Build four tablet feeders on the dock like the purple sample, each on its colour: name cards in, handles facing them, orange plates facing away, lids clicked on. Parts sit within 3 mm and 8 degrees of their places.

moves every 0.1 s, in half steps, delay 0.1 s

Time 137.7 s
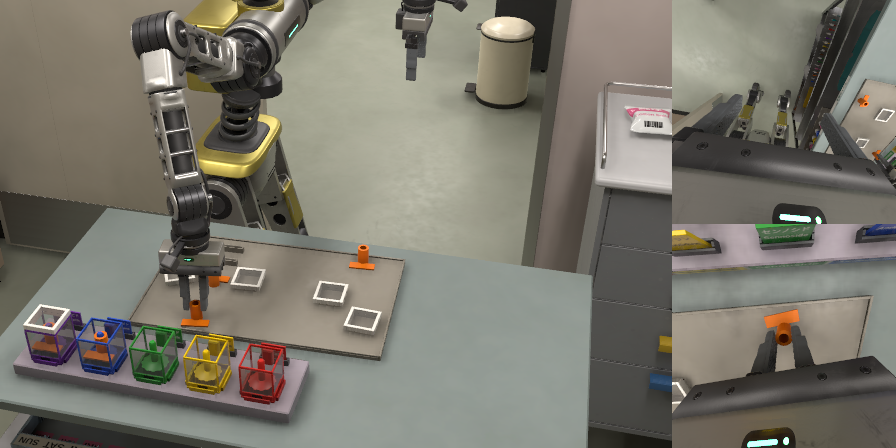C533 R433769586499599490400500507021e422654630 L541704708500600500476500403110e534657780

R496428485499502498500
R490414463499504496500
R482412441500508494500
R473420416500512492500
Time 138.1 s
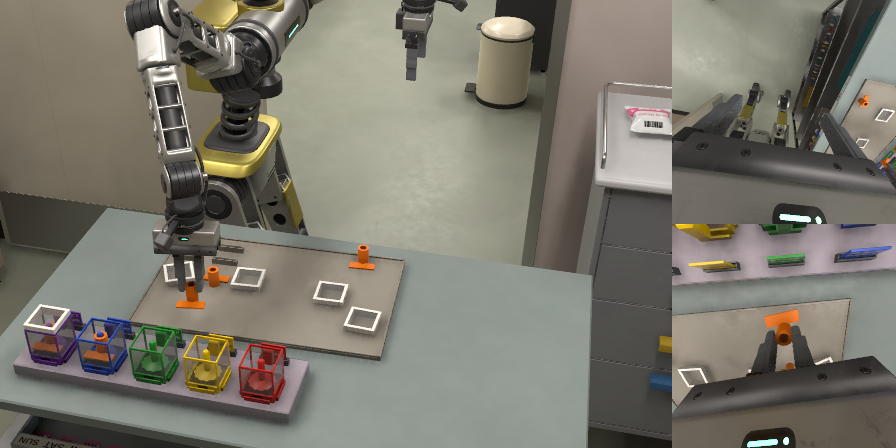C533 R432754582500599489400501508021e418648637 L541704708500600500476500403110e534657780

R468436397498514492500
R466460389497514490500
R467478391497514490500
R471492408496512493500
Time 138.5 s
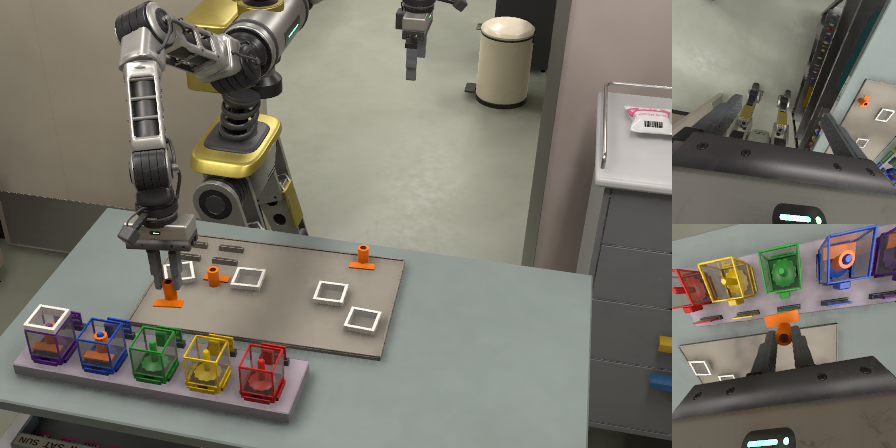C533 R426740562506599489402508517021e415655633 L541704708500600500476500403110e534657780

R479498431497508497500
R487502458498506499500
R492506477
R495512491
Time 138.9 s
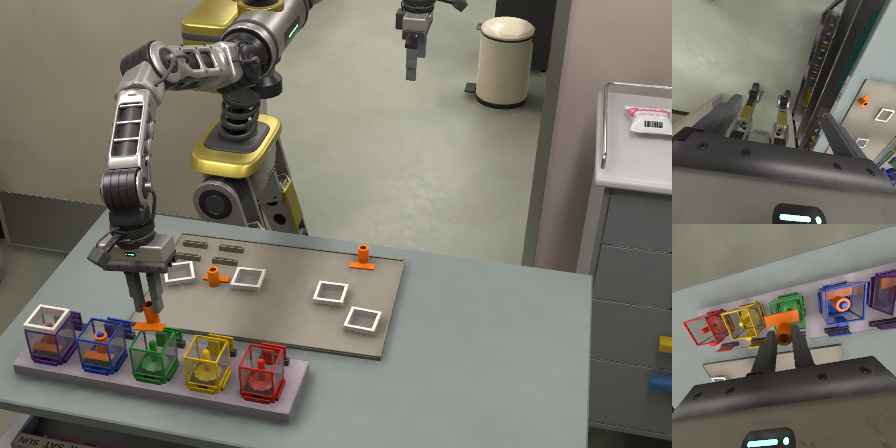C533 R421739547509599487404512524021e417668624 L541704708500600500476500403110e534657780

R499516498
R500512500
hold
hold
